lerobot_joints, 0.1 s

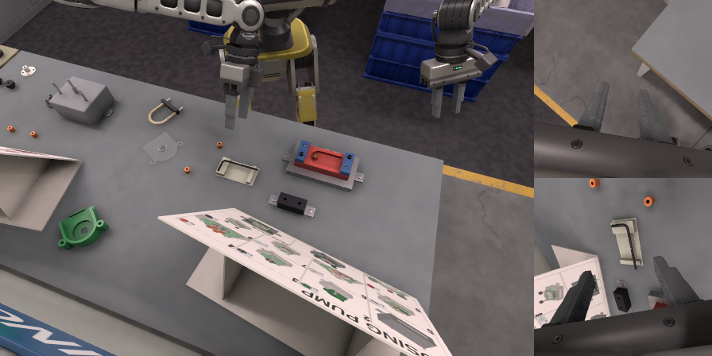R joints 129 32 -111 137 -93 86 -143, 358 -140 126, 47 -22 -86, -76 39 -52, 70. L joints 67 81 -54 130 -108 92 44, 395 346 101, 40 14 -90, 0 -99 -16, 34. Torso joints 289. Base. Camera 838 -137 673, -50 6 -86, 16 99 -2
{"right_j1.pos": 128.7, "right_j2.pos": 32.5, "right_j3.pos": -111.1, "right_j4.pos": 136.6, "right_j5.pos": -92.6, "right_j6.pos": 85.7, "right_j7.pos": -143.3, "right_grip.pos": 63, "left_j1.pos": 66.5, "left_j2.pos": 81.1, "left_j3.pos": -54.2, "left_j4.pos": 130.3, "left_j5.pos": -107.9, "left_j6.pos": 91.9, "left_j7.pos": 43.7, "left_grip.pos": 31, "t1.pos": 289.5, "forward.pos": 0.0, "left.pos": 0.0, "turn_left.pos": 0.0}

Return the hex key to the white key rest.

{"right_j1.pos": 129.8, "right_j2.pos": 32.3, "right_j3.pos": -109.6, "right_j4.pos": 136.4, "right_j5.pos": -90.4, "right_j6.pos": 86.5, "right_j7.pos": -143.7, "right_grip.pos": 63, "left_j1.pos": 66.5, "left_j2.pos": 81.1, "left_j3.pos": -54.2, "left_j4.pos": 130.4, "left_j5.pos": -107.9, "left_j6.pos": 91.9, "left_j7.pos": 43.7, "left_grip.pos": 31, "t1.pos": 289.5, "forward.pos": -0.1, "left.pos": 0.0, "turn_left.pos": 0.0}
